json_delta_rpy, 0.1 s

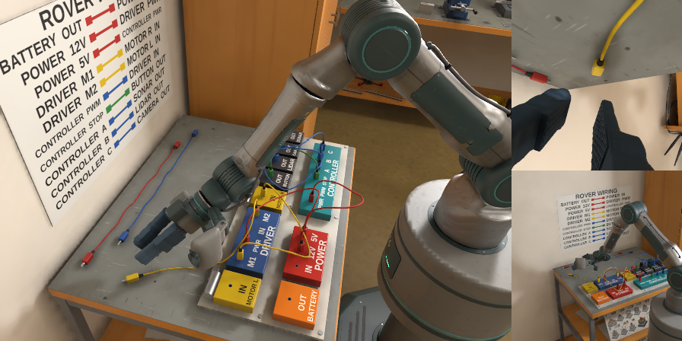R 705 289 71, 61 59 -53, -63 77 13, 26. Base. Camera 391 710 726, 16 -75 -65, -97 -25 5

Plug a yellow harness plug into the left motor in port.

{"arm": {"position": {"x": 0.4, "y": 0.7, "z": -2.9}}}
